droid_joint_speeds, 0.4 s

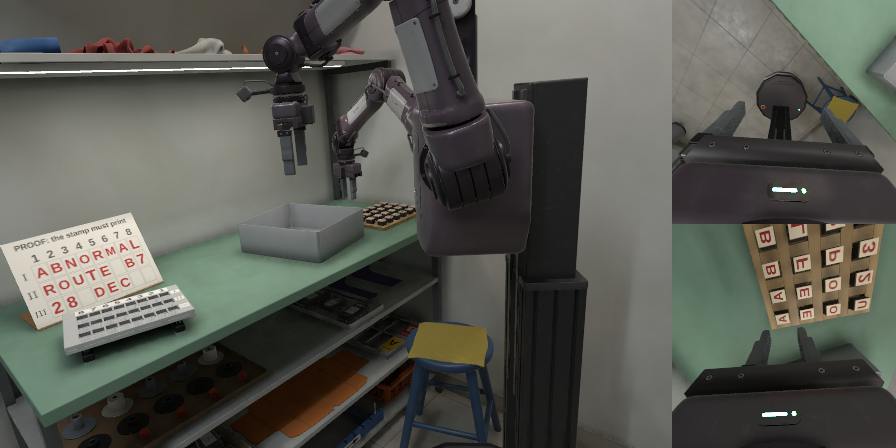R joints -35 130 -38 63 -16 58 -121, 355 -737 108, -1 0 -100, -74 68 0, 38. L joints 166 9 -124 105 -49 67 -172, 376 7 344, 0 0 -100, 0 -100 0, 110. Torso joints 667. Base. Camera 176 896 469, 14 -95 -27, -99 -12 -8

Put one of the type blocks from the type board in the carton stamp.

[-0.06, -0.02, -0.01, -0.02, 0.12, 0.00, -0.15, 0.65, 0.00, 0.00, 0.00, 0.00, 0.00, 0.00, 0.00, 0.00, 0.000, 0.000, 0.000, 0.000]
